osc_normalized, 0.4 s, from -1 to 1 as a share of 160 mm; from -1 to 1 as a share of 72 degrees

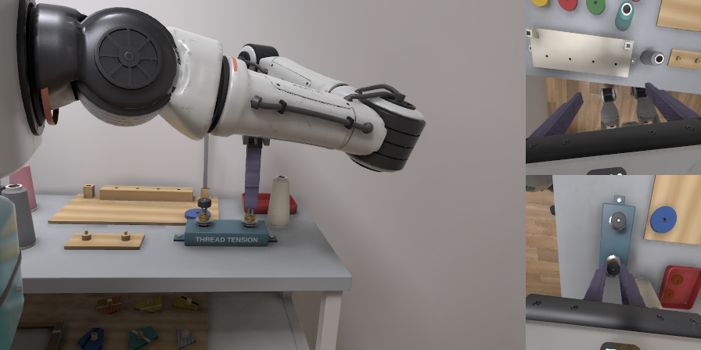R 336 -486 86, 0 0 -100, 95 -31 0, 25. L 369 53 208, 0 0 -100, 0 -100 0, 128. Base. Camera -343 -218 316, 89 -38 -24, -38 -92 6

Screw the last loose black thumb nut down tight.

[0.000, 0.000, 0.000, 0.000, 0.000, -0.368, 0.38, 0.000, 0.000, 0.000, 0.000, 0.000, 0.000, -1.00, 0.000, 0.000, 0.000]
